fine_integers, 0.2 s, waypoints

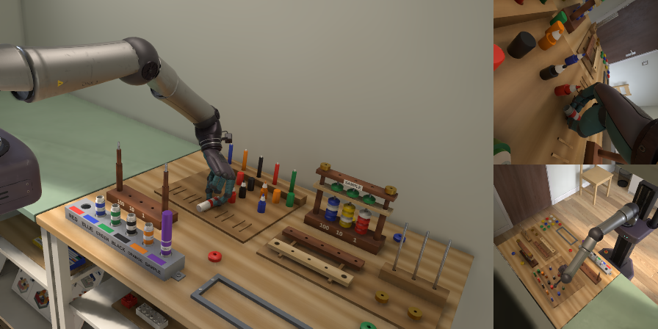R 631 -63 26, -39 1 -92, -3 -100 0, 17, tips 15 31 124, 23 63 126, 7 62 125, -10 40 64, -21 40 58. Base. Camera -161 -701 616, 75 51 -42, 60 -79 11
63069,-6301,2622,-30790,416,6201,1729,1525,3056,12372,2319,6336,12550,653,6234,12498,-985,4013,6412,-2143,3959,5789,0,0,0

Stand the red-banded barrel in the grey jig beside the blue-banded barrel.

59906,-4106,8942,-31903,1769,3666,193,1628,4363,12087,2297,5446,12343,553,5634,12298,-979,4125,6088,-2100,3966,5533,-34,-11,4
